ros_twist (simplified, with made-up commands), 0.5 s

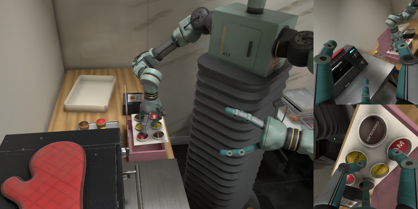R 362 -219 108, -1 -1 -100, 79 -61 0, 74, tips 0 -6 145, 55 33 148, -55 33 147. L 454 201 388, 34 -94 -7, -94 -33 -4, 142, tips 0 82 147, 71 -41 147, -71 -41 147. Base. Camera 1061 483 870, -60 -58 -55, -70 71 3

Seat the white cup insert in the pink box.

right_twist: {linear: {x: 0.009, y: 0.003, z: -0.011}, angular: {x: 0.00, y: 0.00, z: 0.00}}
right_gripper: {position: 0.059}
right_thumb: {thumb_x: 0.000, thumb_y: 0.000, thumb_z: 0.000}
right_index: {index_x: 0.000, index_y: 0.000, index_z: 0.000}
right_middle: {middle_x: 0.000, middle_y: 0.000, middle_z: 0.000}
left_twist: {linear: {x: -0.001, y: 0.000, z: 0.000}, angular: {x: 0.00, y: 0.00, z: 0.00}}
left_gripper: {position: 0.142}
left_thumb: {thumb_x: 0.000, thumb_y: 0.000, thumb_z: 0.000}
left_index: {index_x: 0.000, index_y: 0.000, index_z: 0.000}
left_middle: {middle_x: 0.000, middle_y: 0.000, middle_z: 0.000}
cmd_vel: {linear: {x: 0.000, y: 0.000}, angular: {z: 0.000}}
